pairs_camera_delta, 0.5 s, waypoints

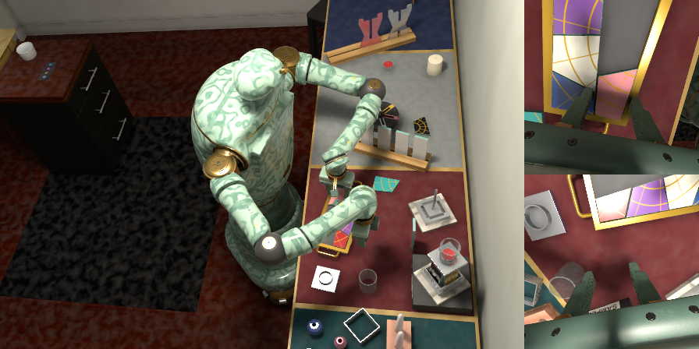R 318 192 1665, 17 56 81, 31 -81 49, 49. L 268 66 1876, 16 56 81, -92 -22 33, 53. Base. Camera 1635, -17 -56 -81

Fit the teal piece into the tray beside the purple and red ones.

R: position x=+0 y=+0 z=+0 | L: position x=-3 y=-15 z=-20 grip=-3 | base forward=+0 left=+0 turn_left=+0.0
